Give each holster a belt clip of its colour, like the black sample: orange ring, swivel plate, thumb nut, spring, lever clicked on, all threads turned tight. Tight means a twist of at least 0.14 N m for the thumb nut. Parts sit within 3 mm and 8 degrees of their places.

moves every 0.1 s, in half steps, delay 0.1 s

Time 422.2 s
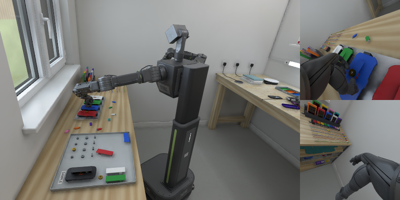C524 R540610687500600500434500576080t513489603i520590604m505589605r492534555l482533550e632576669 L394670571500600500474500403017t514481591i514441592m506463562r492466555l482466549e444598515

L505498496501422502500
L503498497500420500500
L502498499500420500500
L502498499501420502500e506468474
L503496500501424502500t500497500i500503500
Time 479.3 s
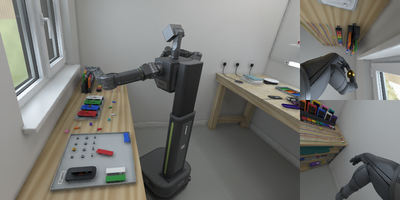C524 R536610710500600500434500575080t513489603i520590604m505589605r492534555l482533550e627575693 L375604622419464547487434426009t515476591i515448592m506463555r492465549l482465544e446597521

L500508497509494489500
hold
hold
L503498497
L503498497501500502500
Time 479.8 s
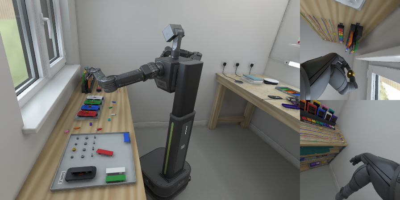C524 R536610710500600500434500575080t513489603i520590604m505589605r492534555l482533550e627575693 L375607621414468541485441421009t515476591i515448592m506463554r492465548l482465544e447601522

hold
hold
L502500499499498498500
L500506497498496494500
L500518494494488484500
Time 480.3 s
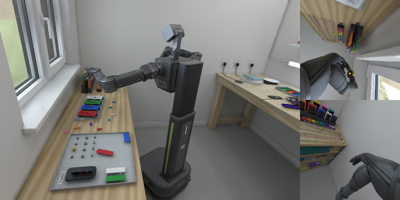C524 R536610710500600500434500575080t513489603i520590604m505589605r492534555l482533550e627575693 L375607621414468540485441421009t515476591i515448592m506463554r492465548l482465544e447601522

L503534492489480472500
L507550489486468456500
L515562490483458441500
L523570490483450425500
L536574493486440407500e475502566
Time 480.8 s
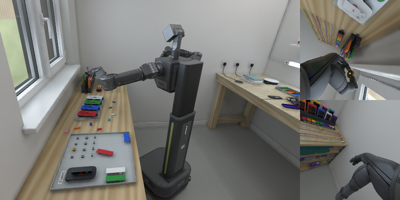C524 R536610710500600500434500575080t513489603i520590604m505589605r492534555l482533550e627575693 L375616619403494524485439423009t515476591i515448592m506463554r492465548l482465544e446599524

L554582496497424379500e472502584
L577588498514408354500e476508589
L606590501538396338500
L628584502557398348500
L639570502564410375500
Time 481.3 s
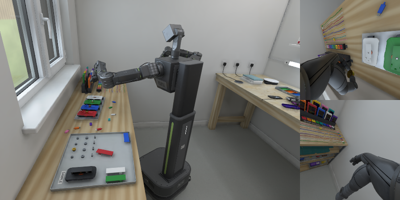C524 R536610710500600500434500575080t513489603i520590604m505589605r492534555l482533550e627575693 L390637617439576479484462409009t515476591i515448592m506463554r492465548l482465544e441600538

L633552499558428408500
L619534498549448437500
L595520498534466460500
L565510499522480476500
L536504499e506488476
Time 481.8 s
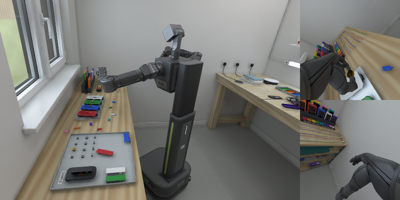C524 R536610710500600500434500575080t513489603i520590604m505589605r492534555l482533550e627575693 L416647617496600496513497401009t515476591i515448592m506463554r492465548l482465544e445603527

L514502498506496495500
hold
hold
hold
L480498480t499498498i501504498
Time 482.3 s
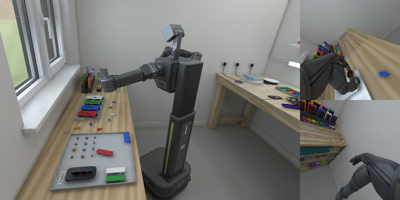C524 R536610710500600500434500575080t513489603i520590604m505589605r492534555l482533550e627575693 L419648617500600500516500401009t515476591i515448592m506463554r492465548l482465544e446601524

L454498458t499499499i500503499m500500501r500500501
L419502430m500500502l501501501
L396508412r500500502
L392530408l500501501
L403554417
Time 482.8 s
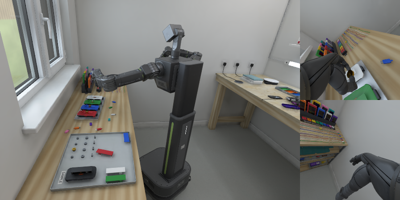C524 R536610710500600500434500575080t513489603i520590604m505589605r492534555l482533550e627576693 L405649607500600500516500401009t514476591i515447592m506463556r492465550l482466545e447599521

L430570439t500498499i501504498
L455576460t500497499i501505498r500500499
L478564477t500496499i501506498m500500499l501499500
L492550488l500499499
L499528496t500496498m500500498r499500499l500499499
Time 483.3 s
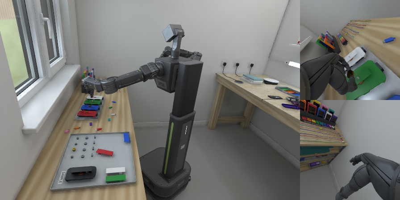C524 R536610710500600500434500575080t513489603i520590604m505589605r492534555l482533550e627576693 L393662596501600500516500401009t514477591i515448592m506463556r492465550l482466545e447604523

Lt500497499i501504498m500500499
Lt500498499m500500501l500500501
Lr500500501
Lm500500502l501501501
hold
hold
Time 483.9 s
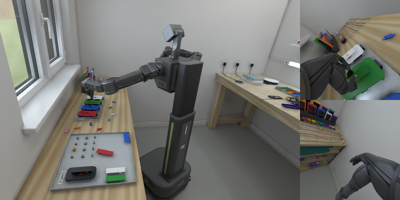C524 R536610710500600500434500575080t513489603i520590604m505589605r492534555l482533550e627575693 L393665596500600500516500401009t514477591i515448592m506463557r491465550l482466545e448605524

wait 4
L502500499
L504506499
L506510500
L506512500
L503512500
L503512500
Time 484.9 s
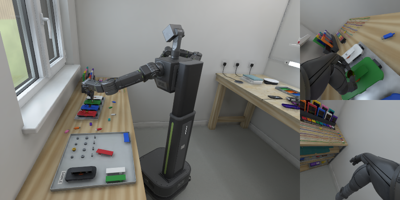C524 R536610710500600500434500575080t513489603i520590604m505589605r492534555l482533550e627575693 L393666596500600500516500401009t514477591i515448592m506463557r491465550l482466545e448606524

L503510500
L503508500
hold
L502504499
hold
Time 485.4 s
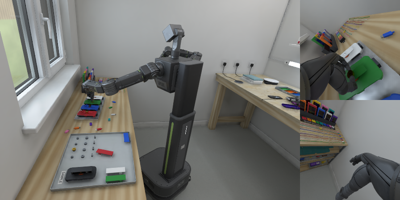C524 R536610710500600500434500575080t513489603i520590604m505589605r492534555l482533550e627575693 L393668596500600500516500401009t514477591i515448592m506463557r491465550l482466545e448607525

hold
L502500499
hold
L502500499
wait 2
Lt501498499r500500501
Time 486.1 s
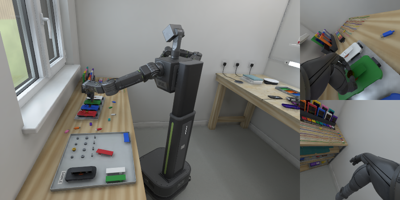C524 R536610710500600500434500575080t513489603i520590604m505589605r492534555l482533550e627575693 L393669596500600500516500401009t514477591i515448592m506463557r491465550l482466545e448607525

Lt500499499i500502499
Lt499500500i500499500r500500499
Lt499501500r500500499
Lt500502500i500498500
Lt500503500i500498500
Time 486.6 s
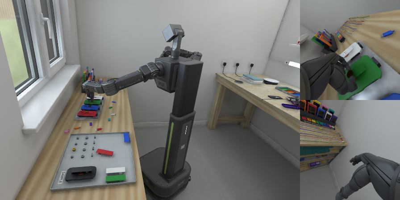C524 R536610710500600500434500575080t513489603i520590604m505589605r492534555l482533550e627575693 L393669596500600500516500401010t514477591i515447593m506463557r492465550l482466545e448607525

Lt500504500i500497500
Lt499504500i499494500m500500502r500500502l500500501
Lt500502499i499495499m500500504l500501503
Lm500500504
Lm500500503r500500502l500500503
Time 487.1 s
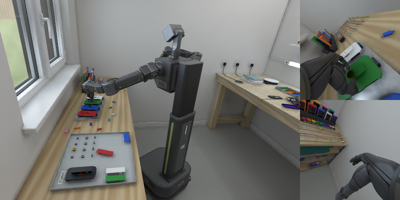C524 R536610710500600500434500575080t513489603i520590604m505589605r492534555l482533550e627575693 L393669596500600500516500401018t514482591i514441592m506463559r492465552l482467547e448607525

L502500499501502502500
L500502497501504502500r500500502
hold
L500500497
Lr500501501
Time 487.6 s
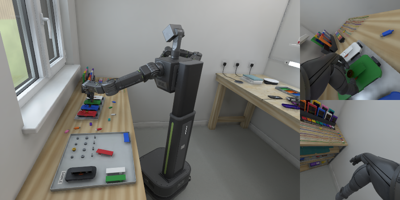C524 R536610710500600500434500575080t513489603i520590604m505589605r492534555l482533550e627575693 L393670596500600500515501401018t514482590i514440592m506463562r492465554l482467550e448608525

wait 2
Lt500497500i500503500
Lt500495500i500505500
Li500505500
Li500505500
Lt500498500i500505500
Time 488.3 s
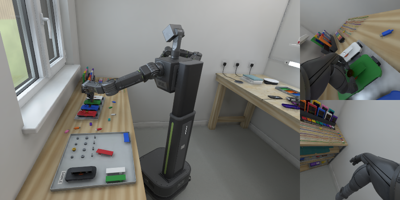C524 R536610710500600500434500575080t513489603i520590604m505589605r492534555l482533550e627575693 L393670596500600501515501401012t514478590i514444592m506463562r492466555l482467550e448608525

Li500503500
Lt500501500i500501499
Lt501498499i501504498m500500498r500500498l501500499
Lm500500497l501500498
Lt501496499i501505499r500500497
Lt500496499m500500497l500500498
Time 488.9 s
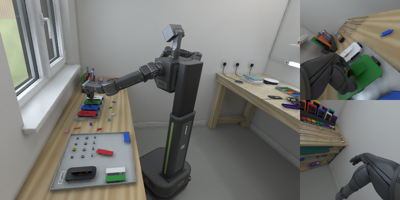C524 R536610710500600500434500575080t513489603i520590604m505589605r492534555l482533550e627576693 L393670596500600501515501401009t515477590i515447591m506463559r492466553l482467548e448608525

Lr500500498l500500498
Li501505498m500500497r500500498l500500498
Lr500500498l500500498
hold
Lm500499498r500499498l500499499
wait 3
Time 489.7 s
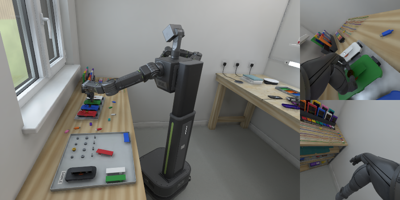C524 R536610710500600500434500575080t513489603i520590604m505589605r492534555l482533550e627575693 L393669596500600501515501401009t515476591i515447592m506462554r492465549l482466544e448608525

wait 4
Li500504499m500500501r500500501
Lt500501500i500497500l500500501
Lt500503500i500495500m500500502r500500502l500500502
Lt501503500m500500502
Lm500500502r500501502l500501502
L502498499i499499500m500500502
Lt501500500i499500500m500500502r500500502
Lt501498500i500502500l501500501
Lt500495499i500506499
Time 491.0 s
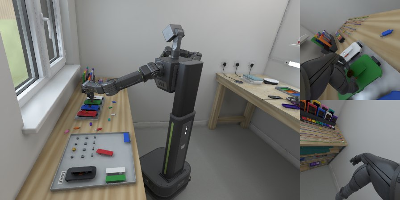C524 R536610710500600500434500575080t513489603i520590604m505589605r492534555l482533550e627575693 L393670596500600501515501401014t516479590i514442592m506462558r492466552l482467547e448608525

Lt500493498i501509498m500500501r500500501
Lt498493499i501508498l500500501
hold
Li502506498
Lt498494498i503507497
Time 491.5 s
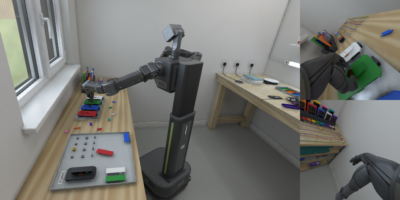C524 R536610710500600500434500575080t513489603i520590604m505589605r492534555l482533550e627575693 L393669596500600501515501401009t515476591i515447592m506462559r492466554l482467549e448608525

Lt497494498
Lt496494498i503507497
Lt497493498i503507498
Lt497493498i502507498m500500501
Lt498493498i501507498r500500501
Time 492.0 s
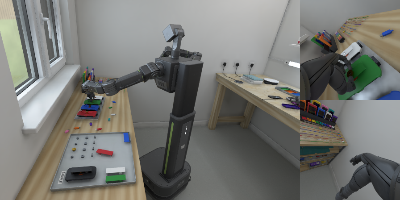C524 R536610710500600500434500575080t513489603i520590604m505589605r492534555l482533550e627576693 L393669596500600500515501401007t510475591i520448592m506462559r492466554l482467549e448608525

Lt497499500i502501500
Lt497502500i503498500
Lt497503500i504496500
Lt499503500i501496500
Lt504503500i497496500
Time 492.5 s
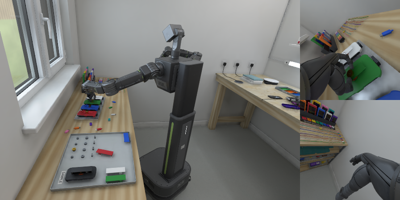C524 R536610710500600500434500575080t513489603i520590604m505589605r492534555l482533550e627576693 L393670596500600501515501401007t505475591i525448593m506462560r492466555l482467549e448608525

Lt509503500i492496500
Lt511502500i490497500
Lt508500499i493500499
Lt503497499i496504499
Lt501494499i500508498
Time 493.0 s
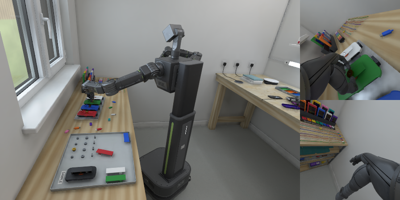C524 R536610710500600500434500575080t513489603i520590604m505589605r492534555l482533550e627575693 L393670596500600501515501401013t516479591i516443592m506462560r492466555l482467549e448608525

Lt500493499i501509498
Lt498494499
hold
Lt497494498i502506497
Lt497494498i503507497
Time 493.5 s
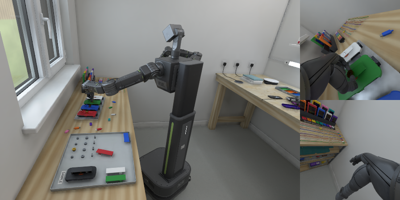C524 R536610710500600500434500575080t513489603i520590604m505589605r492534555l482533550e627575693 L393669596500600501515501401009t515476591i515447593m506462560r492466555l482467549e448608525

Lt496494498i504507497
Lt496493498
Lt497493498i503507498
Lt498493498i501507498
Lt499493498
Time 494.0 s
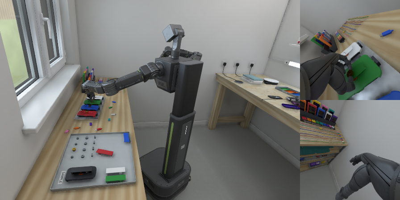C524 R536610710500600500434500575080t513489603i520590604m505589605r492534555l482533550e627576693 L393669596500600501515501401006t509474591i521449592m506462560r492466555l482467549e448608525

Lt497500500i502499500
Lt496502500i504497500
Lt497503500i503496500
Lt502503500i499496500
Lt507503500i493496500
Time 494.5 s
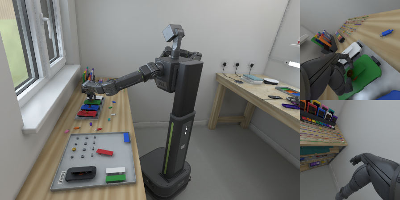C524 R536610710500600500434500575080t513489603i520590604m505589605r492534555l482533550e627576693 L393670596500600501515501401008t504475591i526447593m506462560r492466555l482467549e448608525

Lt510503500i490496500
Lt509502500i492499500
Lt505499499i495502499
Lt502495499i499506499
Lt501493498i501508498
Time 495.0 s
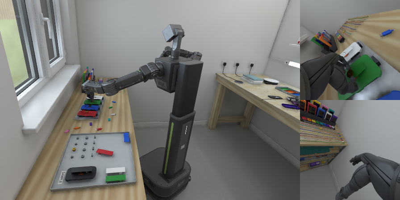C524 R536610710500600500434500575080t513489603i520590604m505589605r492534555l482533550e627575693 L393670596500600501515501401013t516478590i515444592m506462560r492466555l482467549e448608525

Lt499494499i501507498
hold
Lt498494499i502506498
Lt497494498i503507497
Lt496494498i503507497
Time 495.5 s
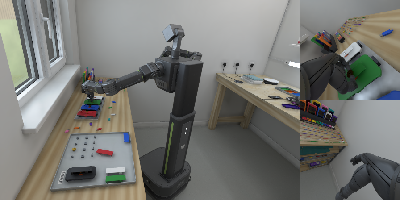C524 R536610710500600500434500575080t513489603i520590604m505589605r492534555l482533550e627575693 L393669596500600500515501401008t515475591i516447593m506462560r492466555l482467549e448608525

Lt496494498i503507497
Lt497493498i503507497
Lt497493498i502507497
Lt499493498
Lt497499500i502501500
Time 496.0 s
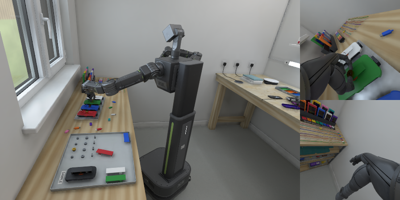C524 R536610710500600500434500575080t513489603i520590604m505589605r492534555l482533550e627576693 L393669596500600501515501401005t508474590i522449592m506462560r492466555l482467549e448608525

Lt496502500i503498500
Lt496503500i503497500
Lt500503500i501496500
Lt505503500i495495500
Lt510503500i491496500
